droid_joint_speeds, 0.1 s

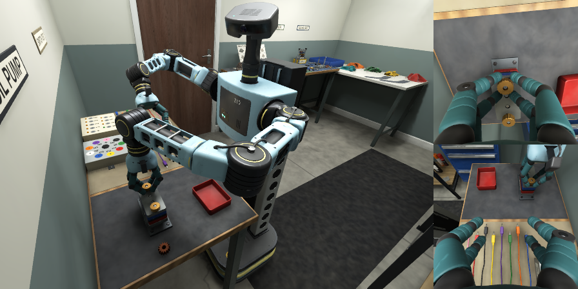R joints 128 67 -117 121 135 -59 42, 411 -116 174, 0 66 -75, 100 1 0, 71, tips 19 -44 130, 19 43 131, -19 43 131, -19 -44 131. L joints 92 29 -85 90 -89 95 -123, 507 89 84, 0 0 -100, -100 8 0, 12, tips 18 14 131, 19 -13 131, -19 -14 131, -19 14 131. Torso joints 641. Base. Camera 570 584 546, -45 -71 -54, -86 51 5

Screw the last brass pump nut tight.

[0.00, 0.00, 0.00, 0.01, -0.01, 0.01, 0.00, 0.37, 0.000, 0.000, 0.000, 0.000, 0.000, 0.000, 0.000, 0.000, 0.000, 0.000, 0.000, 0.000, 0.06, 0.00, -0.09, 0.01, 0.06, -0.06, 2.20, 0.88, 0.000, 0.000, 0.000, 0.000, 0.011, -0.002, 0.000, 0.000, 0.000, 0.000, 0.000, 0.000, 0.003, 0.000, 0.000, 0.00]
